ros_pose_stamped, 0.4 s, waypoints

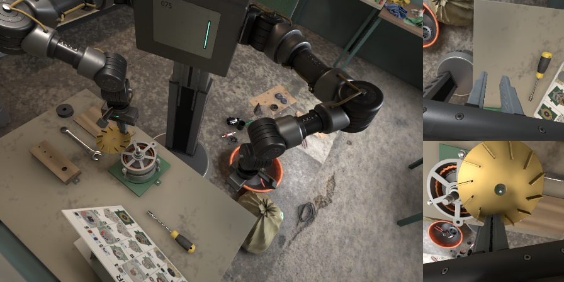R 380 -126 198, 0 0 -100, 6 -100 0, 1. L 480 320 232, 0 -1 -100, 88 -48 1, 22. Base. Camera 860 194 973, -58 0 -81, -25 95 18
right_pose: {position: {x: 0.3799, y: -0.1258, z: 0.1976}, orientation: {x: 0.999, y: 0.032, z: -0.002, w: 0.000}}
right_gripper: {position: 0.0014}
left_pose: {position: {x: 0.4801, y: 0.3204, z: 0.2320}, orientation: {x: 0.859, y: 0.512, z: 0.000, w: 0.004}}
left_gripper: {position: 0.0221}
base: {forward: 0.0000, left: 0.0000, turn_left: 0.000}

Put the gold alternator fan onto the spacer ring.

right_pose: {position: {x: 0.3718, y: -0.0369, z: 0.1986}, orientation: {x: 0.999, y: 0.032, z: 0.002, w: 0.002}}
right_gripper: {position: 0.0000}
left_pose: {position: {x: 0.4803, y: 0.3202, z: 0.2320}, orientation: {x: 0.859, y: 0.512, z: 0.001, w: 0.004}}
base: {forward: -0.0001, left: 0.0000, turn_left: 0.000}
